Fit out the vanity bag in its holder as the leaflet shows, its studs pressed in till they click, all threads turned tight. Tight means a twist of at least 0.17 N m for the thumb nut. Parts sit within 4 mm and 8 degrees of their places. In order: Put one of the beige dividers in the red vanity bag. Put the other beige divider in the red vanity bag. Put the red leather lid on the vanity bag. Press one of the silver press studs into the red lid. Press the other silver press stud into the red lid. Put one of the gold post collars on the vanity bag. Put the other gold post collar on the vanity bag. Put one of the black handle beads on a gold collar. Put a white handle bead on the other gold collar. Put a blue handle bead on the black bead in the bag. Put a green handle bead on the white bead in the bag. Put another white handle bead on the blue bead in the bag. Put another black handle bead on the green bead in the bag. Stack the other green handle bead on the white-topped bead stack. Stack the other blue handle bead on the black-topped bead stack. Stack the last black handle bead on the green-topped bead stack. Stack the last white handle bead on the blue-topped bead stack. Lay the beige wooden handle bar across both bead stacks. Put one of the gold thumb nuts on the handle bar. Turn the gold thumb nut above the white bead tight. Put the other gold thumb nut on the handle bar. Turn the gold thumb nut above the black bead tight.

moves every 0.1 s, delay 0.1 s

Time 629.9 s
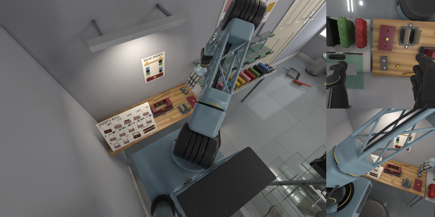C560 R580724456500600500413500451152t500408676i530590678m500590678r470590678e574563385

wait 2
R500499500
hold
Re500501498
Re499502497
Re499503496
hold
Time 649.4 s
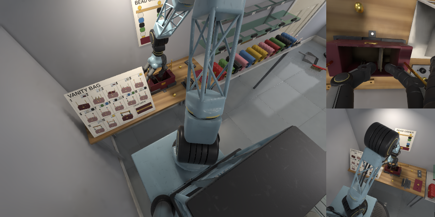C560 R491672419492600496414491449020t500478676i530619662m500520678r470619662e533518352

R510492505501496499500m500499500
R510488506501496499500
R508482506501496498500
R506474506501496498500i500501499r500501499
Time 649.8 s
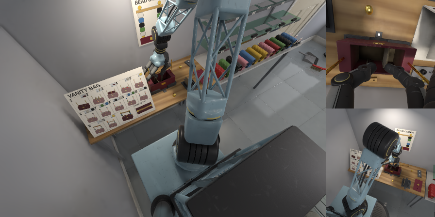C560 R495668421494600497417493444019t500478676i530624658m500520678r470624658e535516349

R505466505500498499500
R506462502499502499500
R509462499498506499500r500502498
R514466498498512500500
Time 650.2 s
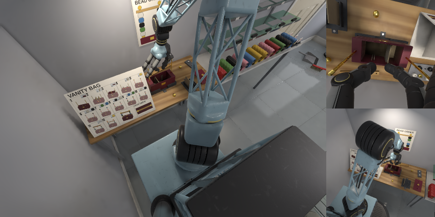C560 R498653423496600497418495444018t500478676i530623658m500519678r470623659e535512340

R520471496498518500500
R524479496498524499500
R524486497498531498500i500502498
R522493498499536497500
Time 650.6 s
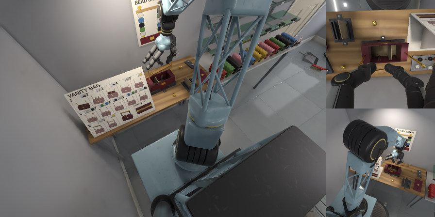C560 R505643422495600496407494464018t500478676i530623658m500519678r470623659e536508333

R521498498499538497500
R520500498499538497500
R521501498500538498500
R521500497500538498500
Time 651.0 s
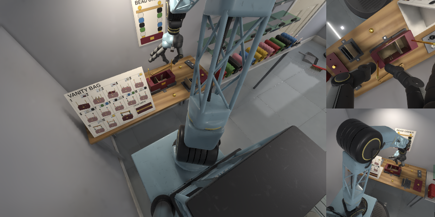C560 R514641421497600497402497518018t500478676i530623659m500519678r470623659e534507329

R522501496500537498500
R521504498501537498500
R519507500501538498500
R517510502501538498500
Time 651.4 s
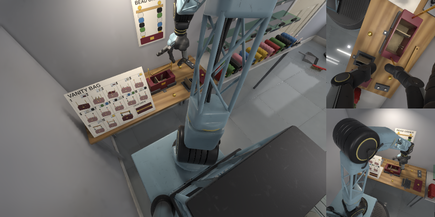C560 R524643420498600499431499572018t500478676i530623659m500519678r470623659e533506327

R515514504501538498500
R515517503501538498500
R515517502501538498500
R515517501501537498500
